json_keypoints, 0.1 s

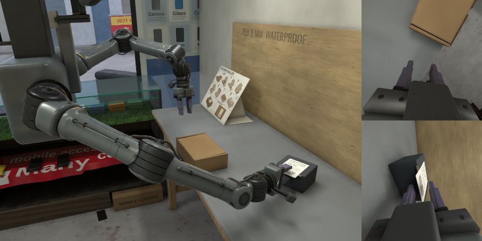R 796 -331 79, 88 44 -18, 16 8 98, 34. L 576 184 165, 1 -17 -98, -95 -30 4, 40. Base. Camera 211 -1048 637, 25 89 -37, 96 -28 -3
{"right": {"points": [690.4, -383.6, 100.1, 791.8, -332.9, 52.2, 800.3, -328.5, 105.7]}, "left": {"points": [574.9, 204.9, 283.1, 547.9, 175.0, 166.2, 604.9, 192.9, 163.8]}, "base": [0.0, 0.0, 0.000]}

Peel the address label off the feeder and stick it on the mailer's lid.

{"right": {"points": [690.0, -383.5, 100.4, 794.0, -331.5, 69.1, 797.2, -329.8, 89.2]}, "left": {"points": [574.8, 204.7, 283.0, 547.7, 174.6, 166.1, 604.7, 192.5, 163.6]}, "base": [0.0, -0.2, 0.000]}
